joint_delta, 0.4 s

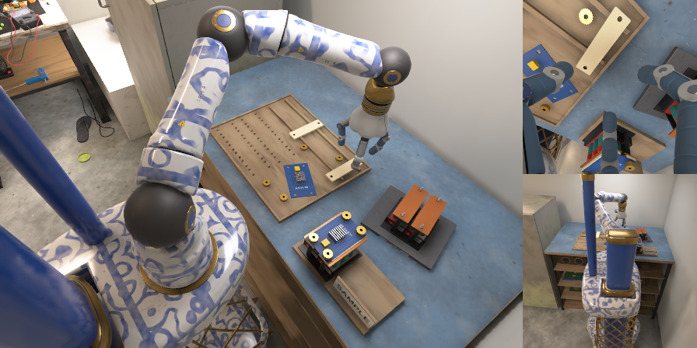R joints -41 62 -77 93 62 78 40, 557 -34 977, 0 0 -100, 7 -100 0, 72, tips 0 -50 147, 36 20 147, -35 20 147. Torso joints 568. Base. Camera 16 -317 1597, 38 48 -79, 79 -61 2

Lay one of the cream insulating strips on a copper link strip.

R486557539517556460579480t500513500i492496500m507496500 B500500500
